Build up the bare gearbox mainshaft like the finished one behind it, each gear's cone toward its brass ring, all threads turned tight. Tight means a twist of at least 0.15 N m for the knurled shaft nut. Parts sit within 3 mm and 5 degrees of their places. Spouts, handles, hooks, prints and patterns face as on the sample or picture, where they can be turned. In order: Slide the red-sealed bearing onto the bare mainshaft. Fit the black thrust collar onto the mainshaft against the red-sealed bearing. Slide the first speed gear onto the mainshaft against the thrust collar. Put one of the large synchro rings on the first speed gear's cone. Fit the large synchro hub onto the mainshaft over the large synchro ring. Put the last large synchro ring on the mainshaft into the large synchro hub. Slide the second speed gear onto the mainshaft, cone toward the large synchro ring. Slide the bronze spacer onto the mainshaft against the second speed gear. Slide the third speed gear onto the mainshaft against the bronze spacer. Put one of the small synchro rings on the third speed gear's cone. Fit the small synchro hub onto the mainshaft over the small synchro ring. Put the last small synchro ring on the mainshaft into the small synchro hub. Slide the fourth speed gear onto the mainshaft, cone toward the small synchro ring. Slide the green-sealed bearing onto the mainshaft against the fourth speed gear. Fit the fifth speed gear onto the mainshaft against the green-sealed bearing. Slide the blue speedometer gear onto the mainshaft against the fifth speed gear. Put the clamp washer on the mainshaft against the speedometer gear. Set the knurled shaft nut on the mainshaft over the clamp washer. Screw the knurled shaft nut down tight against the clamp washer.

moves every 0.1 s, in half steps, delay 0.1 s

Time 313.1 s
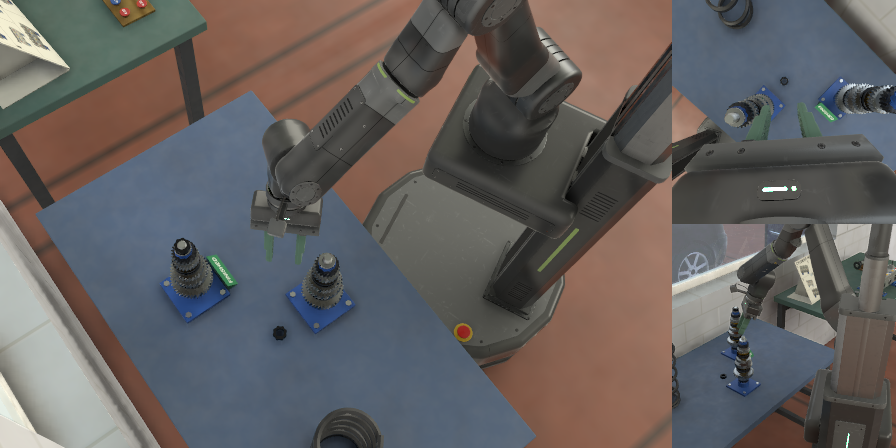C566 R502797363497594465401501511039e558668405

R495520455530518498500
R502526453529516495500
R505544453528516494500
R506564458523514493500
R505582471517510495500
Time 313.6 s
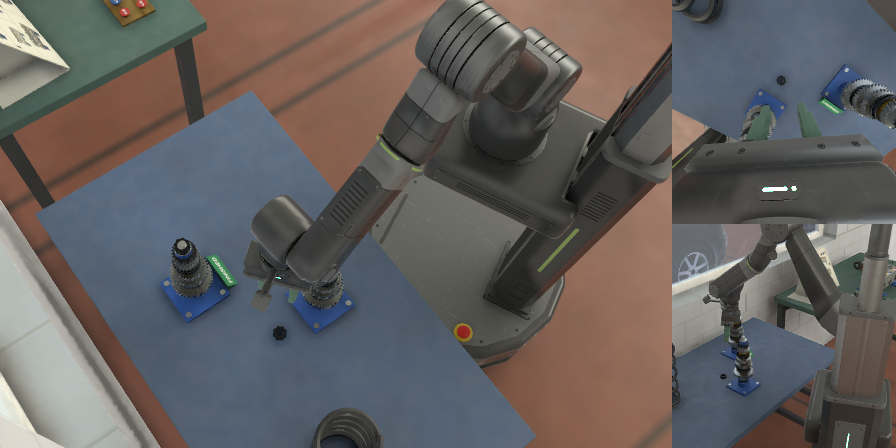C566 R501806350498600493403500526039e556677387

R504592485510506498500
R503594493504504498500
R501592498
R502582501
R502568501499500502500
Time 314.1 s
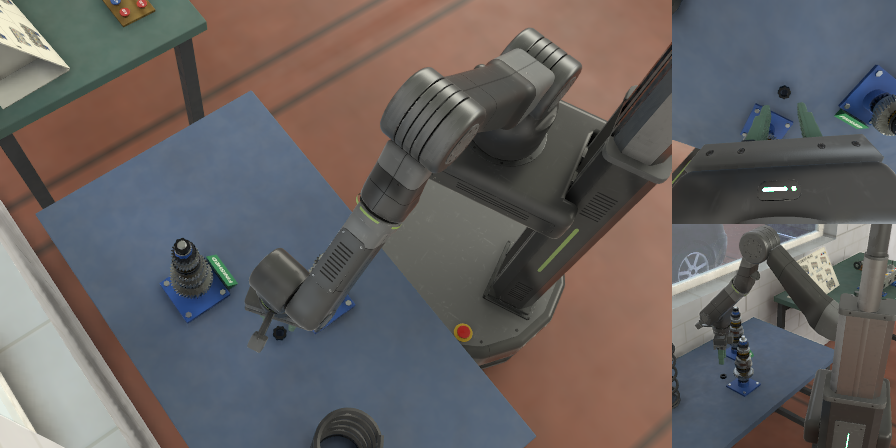C566 R501832347501600500405501530039e548695373

R502546501
R502526501
R502510501
hold
hold
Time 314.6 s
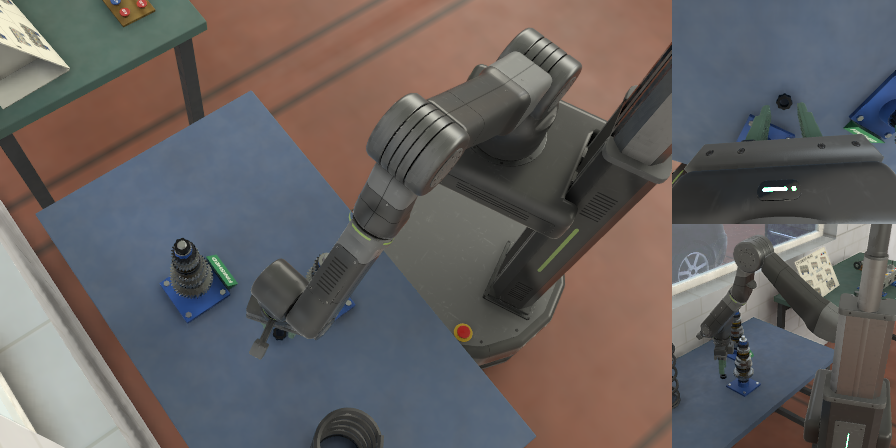C566 R501841346500600500405500530039e544703369

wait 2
R500510503
R500524503
R500532500
R500534500
R502524501
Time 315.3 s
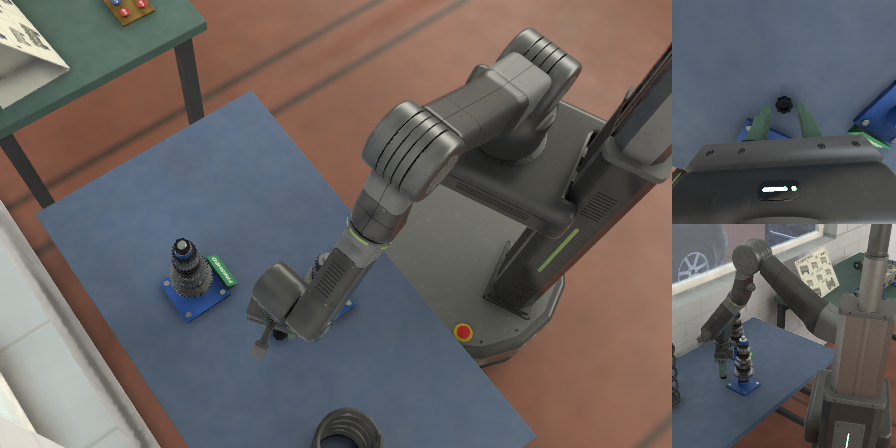C566 R501847346500600500405500530039e542709367

R502514501
hold
hold
R502498501500500500474
hold
hold
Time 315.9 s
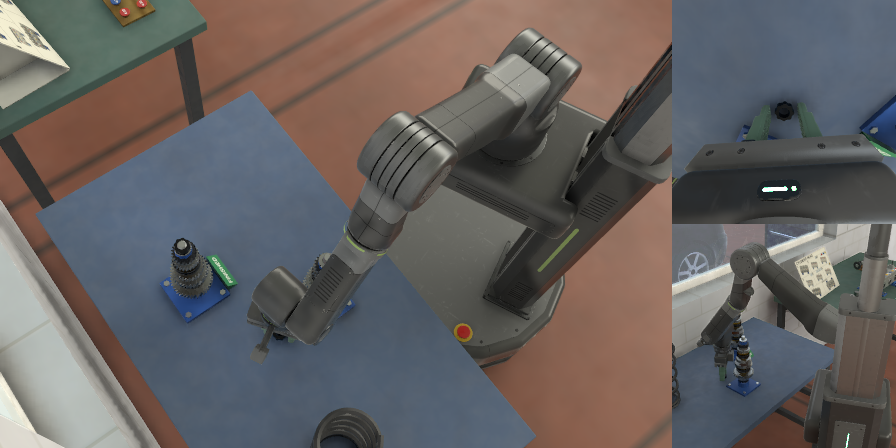C566 R501850346500600500405500530039e542710366

hold
hold
hold
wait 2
R499486502
R500470503
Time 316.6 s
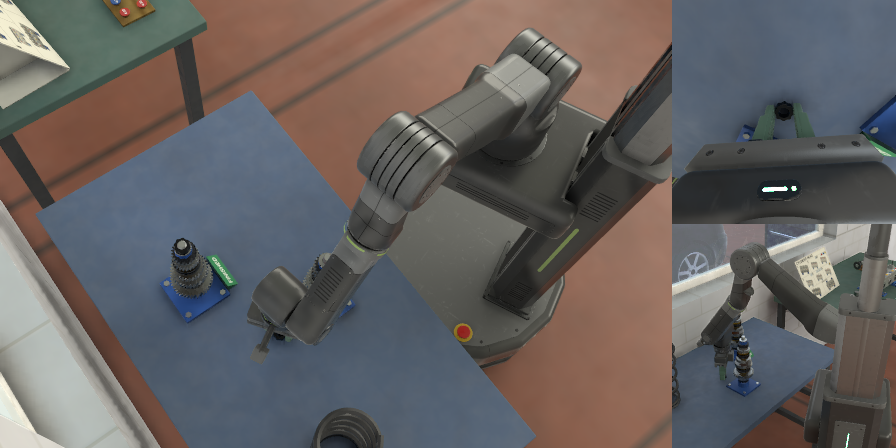C566 R502850346500600500405500530026e542710366

R503446503
R505426504
R506410505
R511404509
R514402514
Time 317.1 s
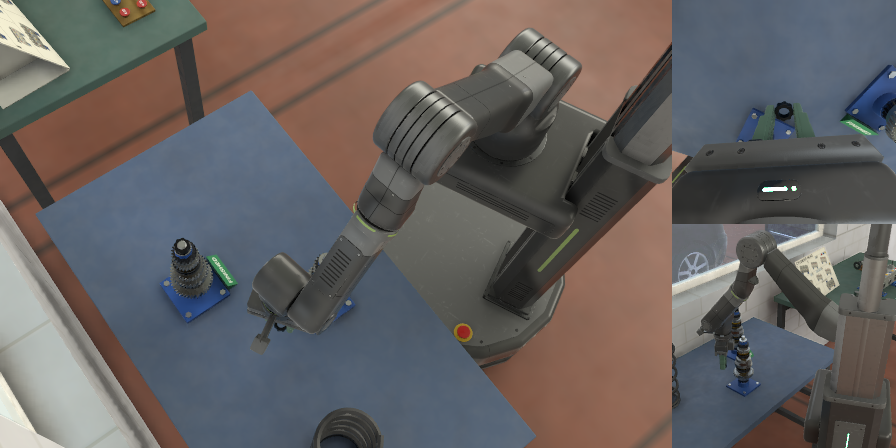C566 R502831347500600500405500530026e549693374

R516402515
R517402517
R519402515
R519402515
R519406518
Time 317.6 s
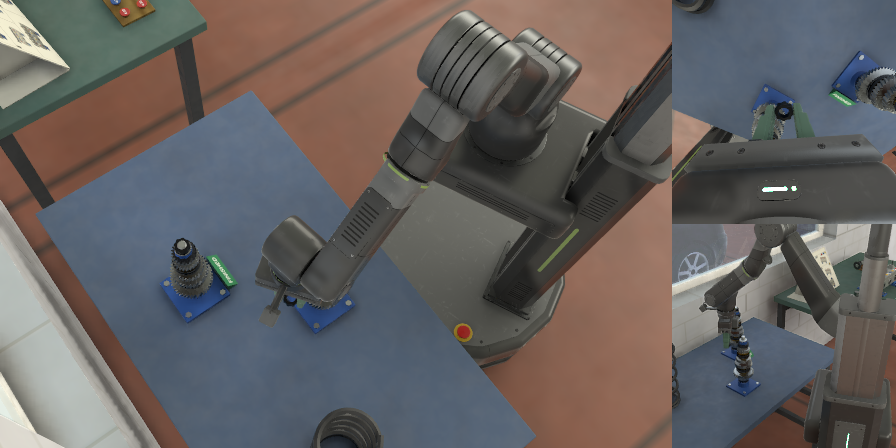C566 R507804351500600500405500530026e561675386

R530422527
R541440536
R547466543
R547490543
R536502532
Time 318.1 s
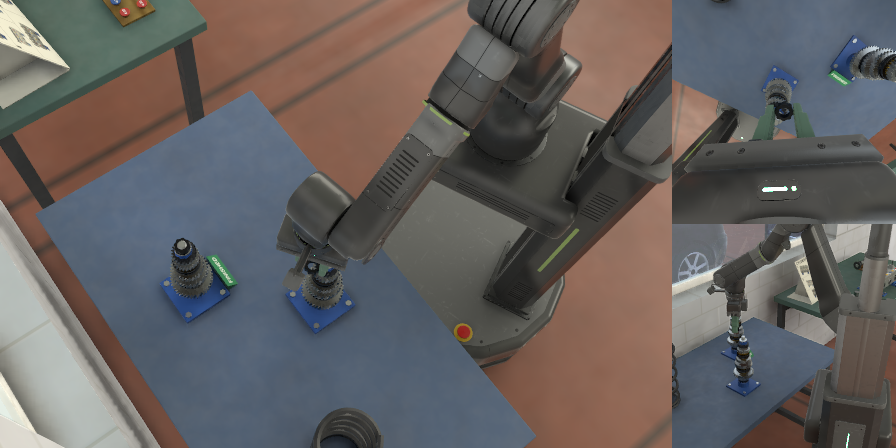C566 R516788359500600500405500530026e571665397

R522502520
hold
R502500504
hold
hold
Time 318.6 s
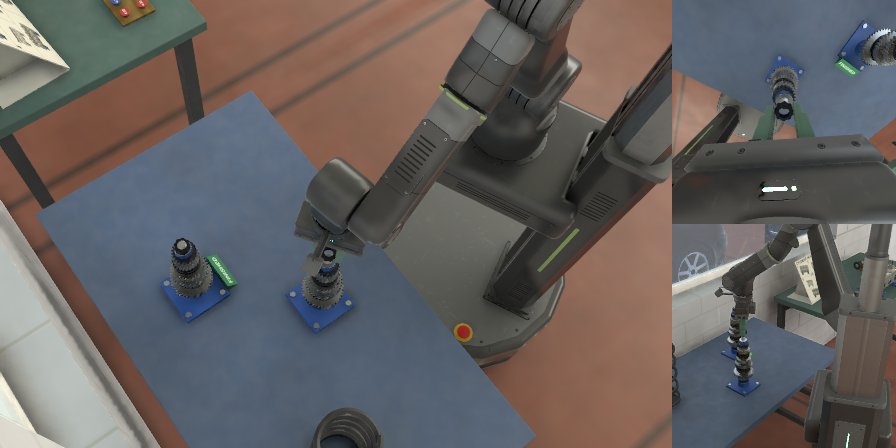C566 R521788364500600500405500530026e574662399

hold
R502506501
R502512501
R502514501
R500514503
R500512503
R502508501
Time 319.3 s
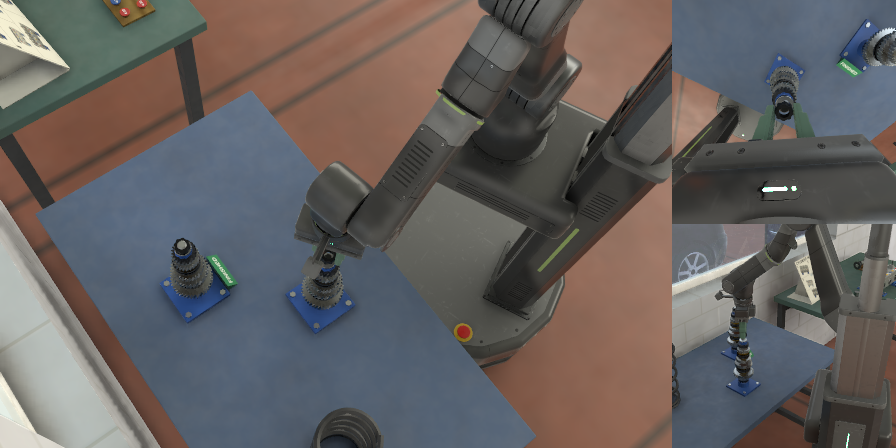C566 R521792364500600500405500530026e572664397

R502506501
R500506503
R500506503
R502506501
hold
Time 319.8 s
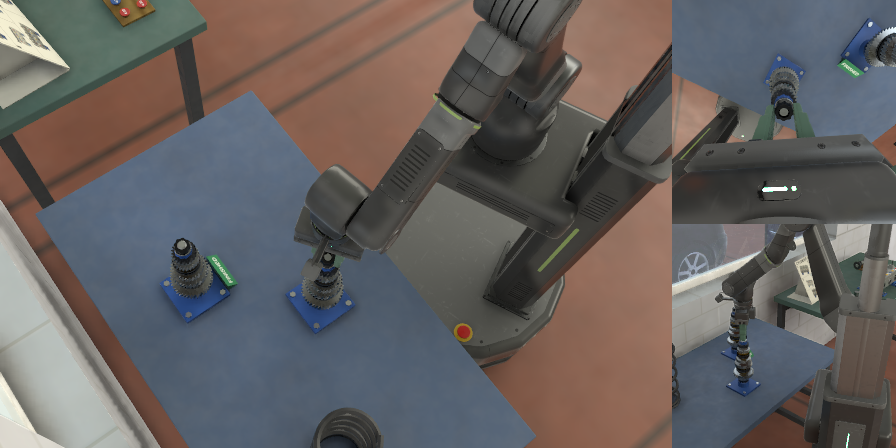C566 R521794364500600500405500530026e571665397

hold
R502498501
hold
hold
hold
R502500501500500500511
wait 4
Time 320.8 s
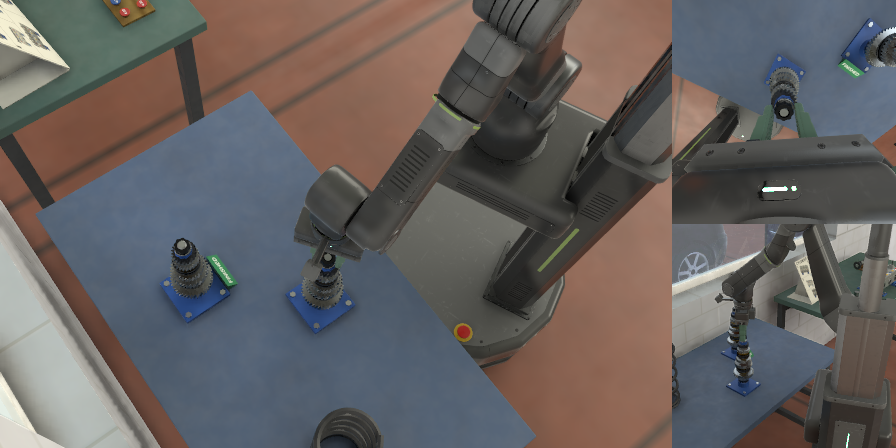C566 R521794364500600500405500530038e571665397

hold
R500498503500484500500
R500500503500444500500
R500502503500410500500
R502500501500398500500
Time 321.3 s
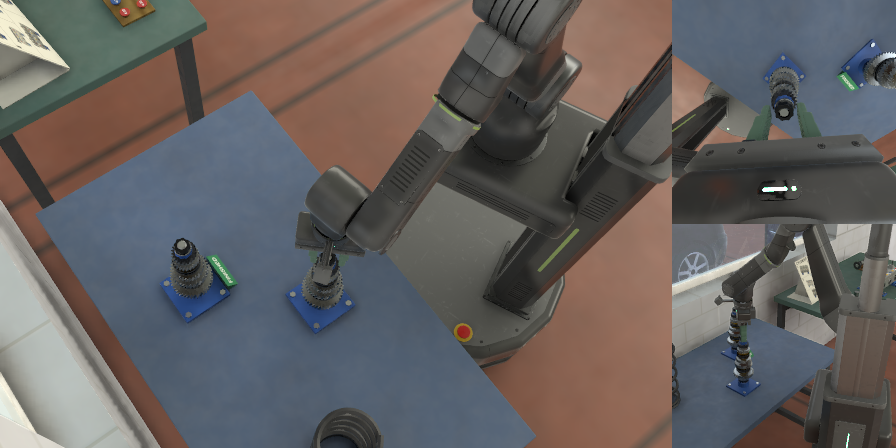C566 R521794364500600500400500492037e571665396

R502498501500396500500
R500498503500396500500
R499500502500396500500
R500500500498396499500
R502500501498396499500
